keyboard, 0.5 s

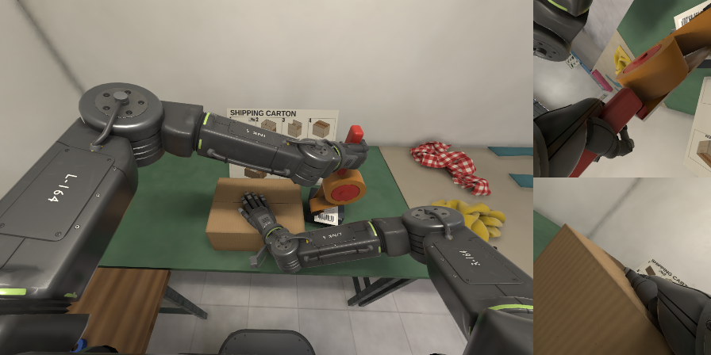R -41 582 325, -23 88 42, -40 -48 79, 24, tips 46 87 63, 22 119 83, 4 129 86, -14 121 83, -34 104 71. L 206 339 405, 26 19 95, -90 -30 31, 0, tips 14 -30 104, 17 -33 91, 4 -25 70, -9 -27 68, -16 -24 66. Base. Camera 1448, 0 75 66, 100 0 0

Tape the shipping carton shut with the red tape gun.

R> thumb 2 -1 -1 index 0 3 -5 ring -1 0 -2 little 0 0 1 L> a28 f22 w1 e1 l3
